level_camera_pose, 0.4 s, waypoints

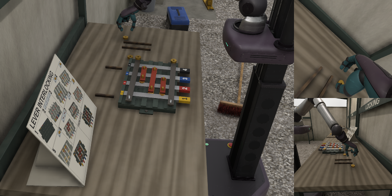R -68 863 1779, -1 100 0, -100 -1 -2, 40, tips 14 19 124, 24 75 125, 6 75 126, -10 40 66, -21 39 59. Base. Camera 951, 3 60 80, 100 -5 0
R483716695499600500400499498040t500500500i500500500m500500500r500500500l500500500 B500500500

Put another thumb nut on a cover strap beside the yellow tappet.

R481722707499600500406499467041l500500499
